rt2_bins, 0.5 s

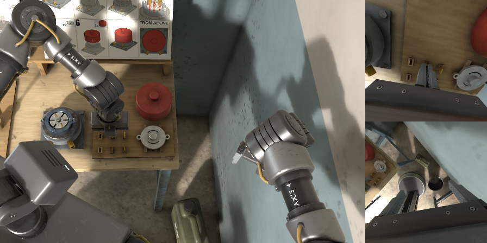R 402 -374 341, 0 0 -100, 0 -100 0, 110. L 423 68 29, 0 -1 -100, 50 -86 1, 3. Camera 17 -257 1210, 43 11 -90, 44 -89 10

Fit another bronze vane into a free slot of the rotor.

0 128 128 128 128 128 128 0 128 129 137 129 129 127 255
